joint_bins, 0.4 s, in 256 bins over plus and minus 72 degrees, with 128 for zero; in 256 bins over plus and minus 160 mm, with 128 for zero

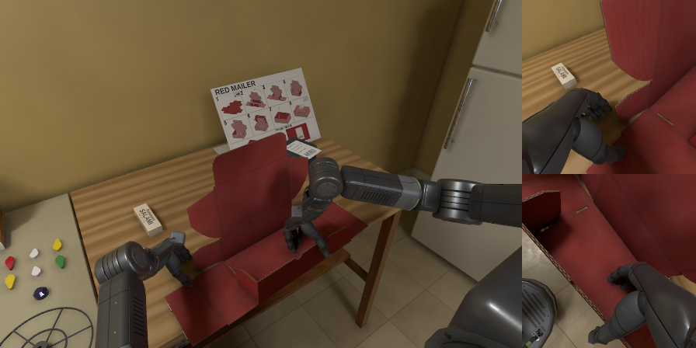R joints 51 20 -60 93 45 -93 37, 438 -57 877, -39 -14 -91, 85 32 -42, 88, tips 15 -7 124, 21 94 126, 4 99 124, -13 95 121, -27 95 107. L joints 37 36 -30 76 70 -59 2, 555 224 871, -12 -42 -90, -96 27 1, 60, tips 15 -9 125, 21 -84 126, 3 -84 126, -13 -85 122, -27 -88 109. Torso joints 352. Base. Camera 31 328 1496, 70 -43 -57, -53 -85 -2

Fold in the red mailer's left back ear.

128 128 128 128 128 128 128 237 128 128 128 128 128 128 128 128 128 128 128 128 128 128 128 116 134 127 152 114 133 154 161 128 128 128 128 128 128 128 128 128 128 128 128 128 128 128 128 128 128 128
